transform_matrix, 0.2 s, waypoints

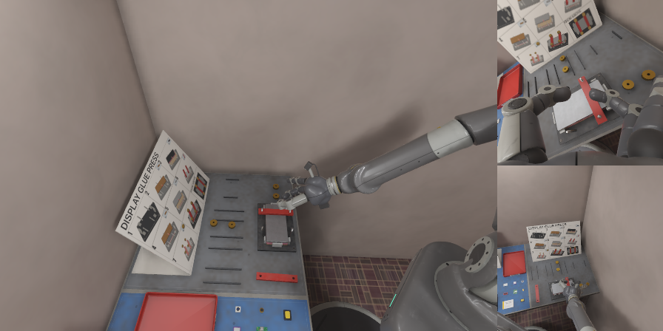R 551 -59 117, 67 49 -56, 28 -86 -42, 29, tips 0 -27 158, 30 125 157, 0 25 160, -30 122 159. Base. Camera 274 421 810, 49 -53 -70, -72 -70 3
matrix: 0.692 0.280 0.666 0.551 -0.125 -0.861 0.492 -0.059 0.711 -0.424 -0.561 0.117; gripper: 0.029; thumb: 0.000 -0.027 0.158; index: 0.030 0.125 0.157; middle: 0.000 0.025 0.160; ring: -0.030 0.122 0.159
base: 0.000 0.000 0.000

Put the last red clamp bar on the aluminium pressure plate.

matrix: 0.590 0.322 0.740 0.547 -0.182 -0.840 0.510 -0.056 0.787 -0.436 -0.437 0.123; index: 0.030 0.124 0.157; ring: -0.030 0.125 0.157
